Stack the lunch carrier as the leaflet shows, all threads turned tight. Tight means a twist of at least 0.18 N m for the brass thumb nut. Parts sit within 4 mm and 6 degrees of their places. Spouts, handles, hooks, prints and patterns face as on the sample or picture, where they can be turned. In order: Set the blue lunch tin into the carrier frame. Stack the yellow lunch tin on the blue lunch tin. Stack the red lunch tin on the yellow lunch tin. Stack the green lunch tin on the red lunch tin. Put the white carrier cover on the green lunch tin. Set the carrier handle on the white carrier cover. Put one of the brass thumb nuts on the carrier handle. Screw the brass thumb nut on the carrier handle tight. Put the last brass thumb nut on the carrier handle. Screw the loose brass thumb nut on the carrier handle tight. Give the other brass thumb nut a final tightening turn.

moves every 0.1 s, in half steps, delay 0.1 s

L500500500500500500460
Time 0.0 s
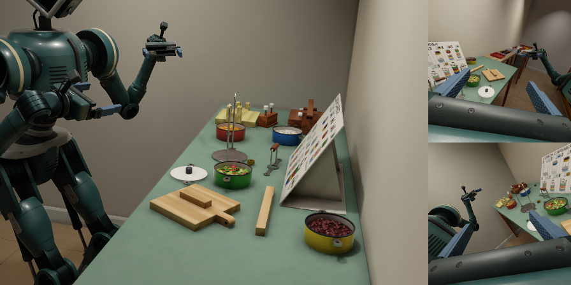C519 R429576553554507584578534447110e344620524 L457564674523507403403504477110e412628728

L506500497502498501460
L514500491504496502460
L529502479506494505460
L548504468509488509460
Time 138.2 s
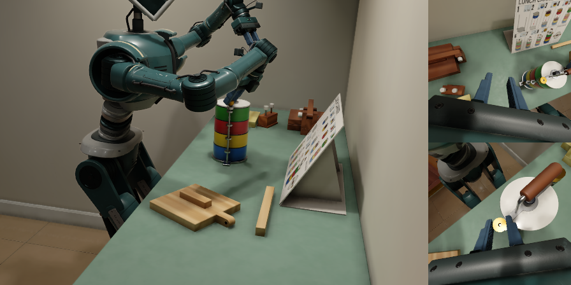C519 R515593624456581538564499577025e492569550 L543560703545580460434500425030e485557778

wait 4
R500500500500500500510
R500500500498502499507
hold
R500500500500500500500
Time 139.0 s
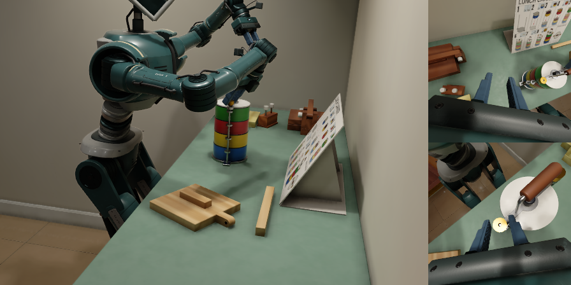C519 R515593624456582537565500576035e492569550 L543560703545580460434500425030e485557778

hold
R500500500496500498500
R501502498493500492500
R501502498486500484500
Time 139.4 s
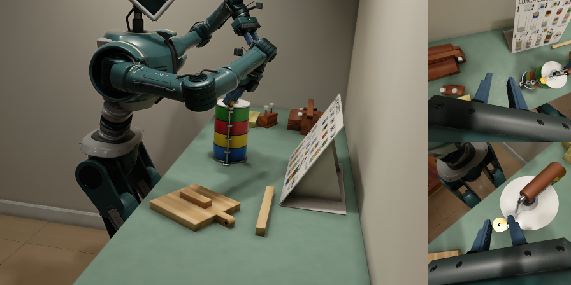C519 R515594624458583535564500577032e492568550 L543560703545580460434500425030e485557778

R501504498482500477500
R503502499480500474500
R503502499478500473500
R501502498477500475500
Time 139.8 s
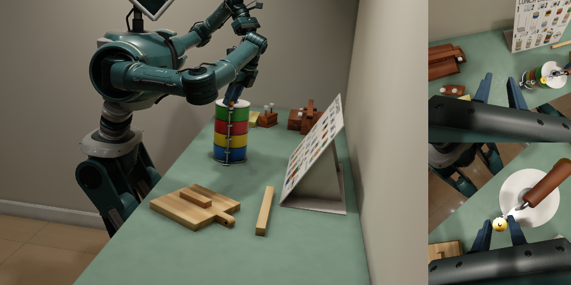C519 R515594624471592525564499577032e493564550 L543560703545580460434500425030e485557778

R501502498479500476500
R504502497479498476500
R504502497479498476500
R501500498482500477500e502468510
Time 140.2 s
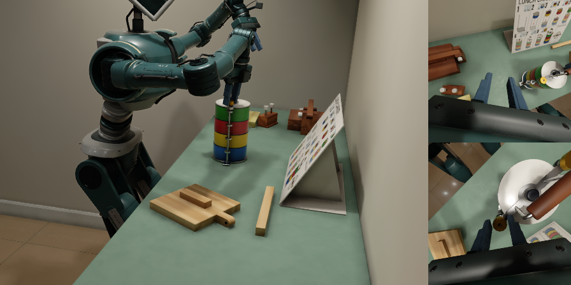C519 R516595623490599507564501577032e494558552 L543560703545580460434500425030e485557778

R501500498487500482500
R501500498492500489500e498478504
hold
hold
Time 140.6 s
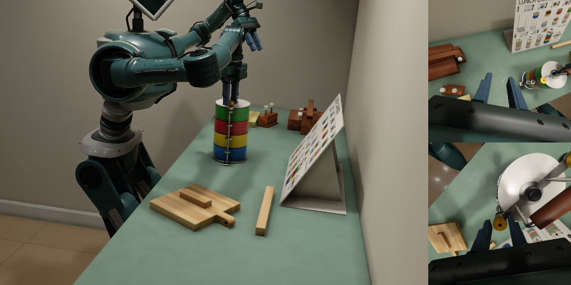C519 R516595623499600501564500577032e494554553 L543560703545580460434500425030e485557778

R500500500500500500485
hold
hold
hold
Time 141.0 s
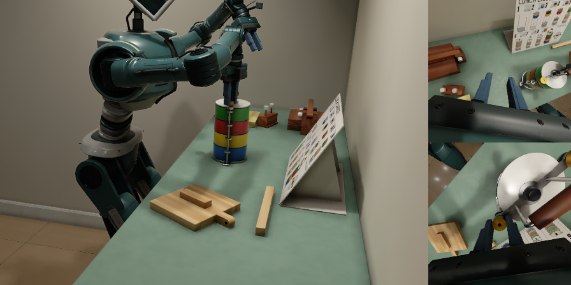C519 R516595623499600501564500577025e494553553 L543560703545580460434500425030e485557778

R500500500499502502500
R500500500499532502500
R500500500500576500500
R500500500498604499500
R500500500498612499500e494478499
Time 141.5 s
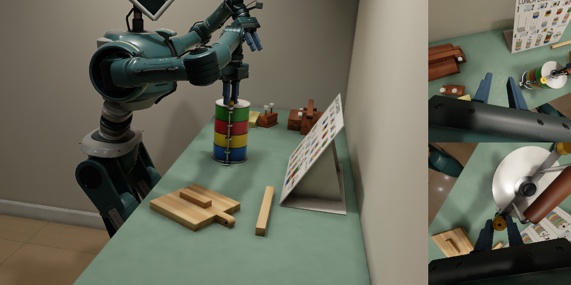C519 R516595623499600501586500551025e493551553 L543560703545580460434500425030e485557778

R500500500500614500500
R500500500498614499500
R500500500498614499500
R500500500499614497500
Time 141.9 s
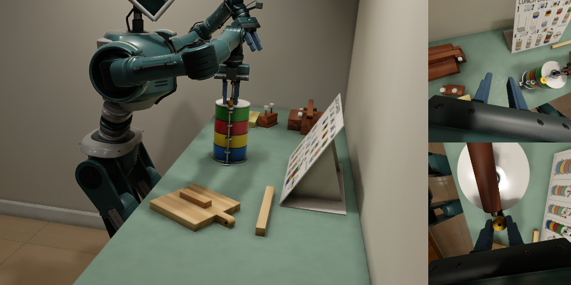C519 R516595623498600501596502473025e492547553 L543560703545580460434500425030e485557778

R500500500499614497500e491474500
R501500498499614497500
R501500498499614497500
R501500498496614498500
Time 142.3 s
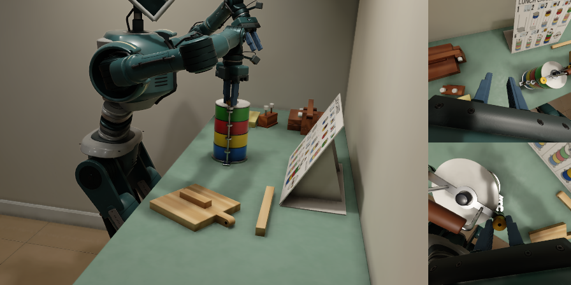C519 R516595623498600501555502416025e491544553 L543560703545580460434500425030e485557778

R501502498496614498500
R501502498496614498500e491470504
R501502498496614498500
R499502497496614498500
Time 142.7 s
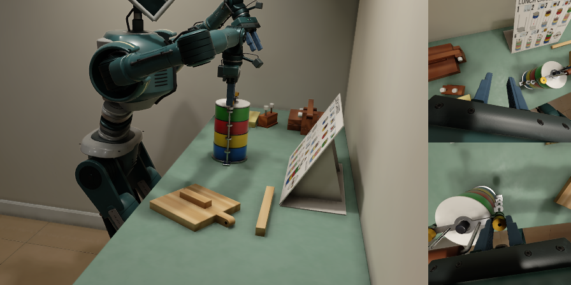C519 R516595624498600502467501405025e488538554 L543559703545580460434500425030e485557778

R500502496496614498500
R500502496496612500500
R500502496496614500500
R500502496496612500510e488466514
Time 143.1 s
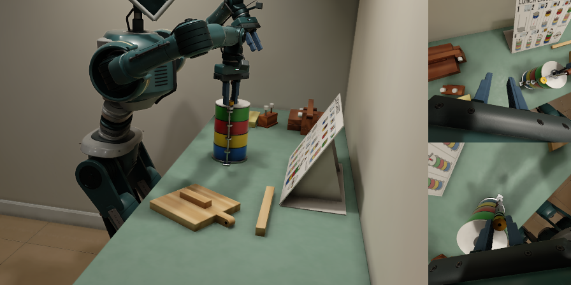C519 R516595624499600502414500449025e487534554 L543560703545580460434500425030e485557778

R500502496496582500505
R500502496496538500500
hold
hold
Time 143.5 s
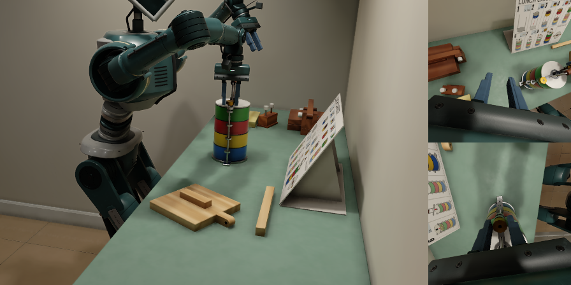C519 R516595623499600501400499504030e485530556 L543560702545580460434500425030e485557778

R499498502500466500500
R499498502502422501500
R500500500501392503500
R501502498499384502500
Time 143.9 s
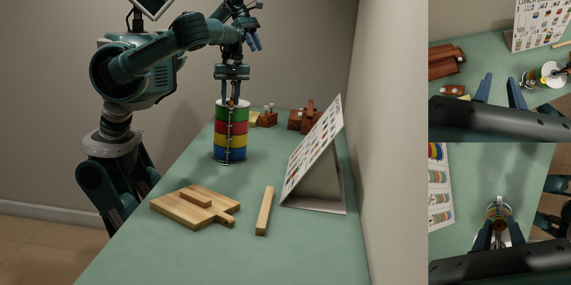C519 R516595623499600501402499479030e486531555 L543560703545580460434500425030e485557778

R500500500499384502500
R499500502500384500500
R499500502502384501500e507520495
R500500500501384503500
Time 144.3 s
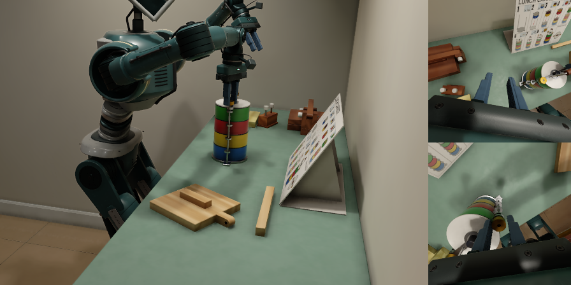C519 R516595623499600500449500414030e489538554 L543560703545580460434500425030e485557778

R500500500499384502500
R502502501500384500500
R500500500502384501500
R500500500501384503500
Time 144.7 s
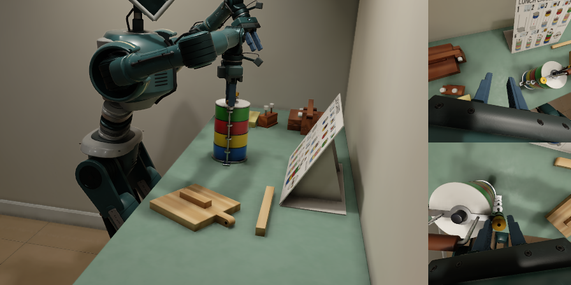C519 R516595623499600501539501408030e491544553 L543560703545580460434500425030e485557778

R500500500499384502500
R500500500500384500500e506518501
R500500500500384500500
R500500500500384500500
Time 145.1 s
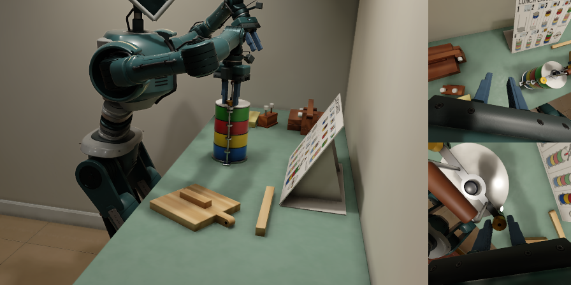C519 R516595623499600500594501466030e492548553 L543560703545580460434500425030e485557778

R499500502501384503500
R500500500499384502500e505514503
R500500500499384502500
R500500500499384502500
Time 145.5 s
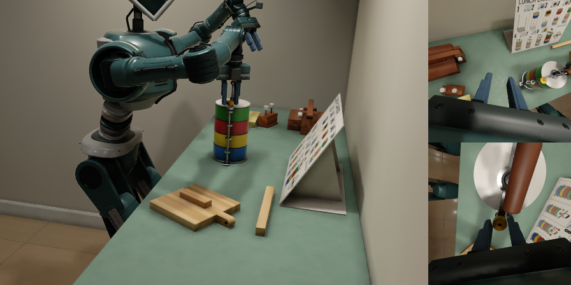C519 R516595623499600501593501537030e493551553 L543560703545580460434500425030e485557778

R501500503501384503500
R502500501502384501500e500502500
R500500500500384500500e496490498
R498500499500384500500
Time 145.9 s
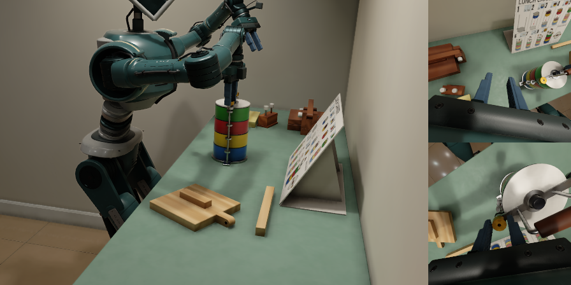C519 R516595623499600501526499597030e494553553 L543560703545580460434500425030e485557778

R500500500499384502500e502506501
R500500500499384502500e496488498
R500500500499384502500
R500498500500386500500e502506501
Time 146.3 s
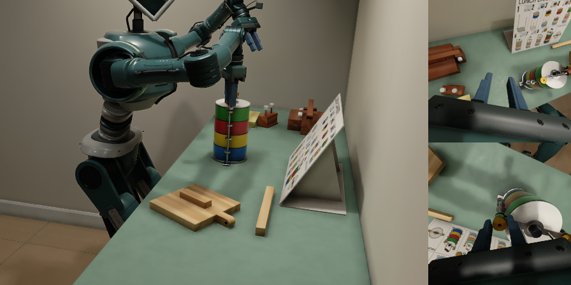C519 R516595623499600500446499584030e494552554 L543560703545580460434500425030e485557778

R500502500500416500500
R501500498500460500500
R500500500
hold
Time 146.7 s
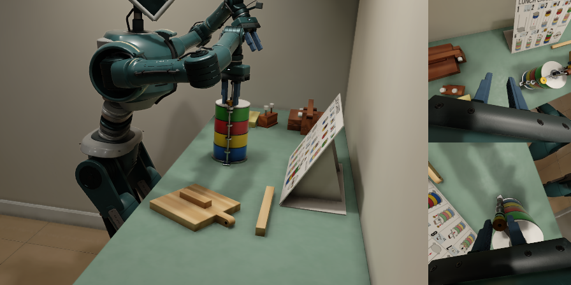C519 R516595623499600501413499550030e494554554 L543560703545580460434500425030e485557778

R500500500500500500487
hold
hold
hold
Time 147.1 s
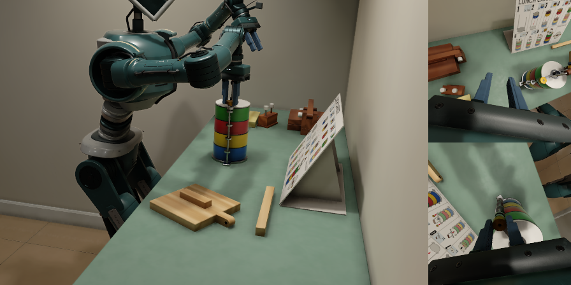C519 R516595623499600501413499549026e494554554 L543560703545580460434500425030e485557778

R500500500500502500500
R500500500500534500500
R500500500500578500500e495482497
R500500500500606500500
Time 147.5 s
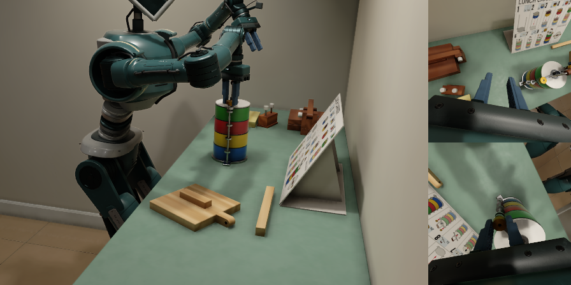C519 R516595623499600501429499570025e494553554 L543560703545580460434500425030e485557778

R500500500500614500500
R501500498499616497500
R501500498499616497500
R501500498499616497500e492476498
